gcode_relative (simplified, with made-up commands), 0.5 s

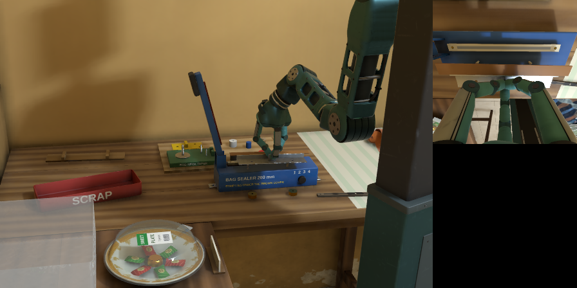R 437 -17 118, 0 0 -100, -77 -64 0, 0, tips 0 -7 147, 6 3 147, -10 6 150. Base. Camera -856 953 834, 79 -48 -39, -51 -86 1

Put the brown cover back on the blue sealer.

G91 G1 X21.3 Y-5.9 Z8.4 A-0.2 B-0.1 C-0.1 S20.2
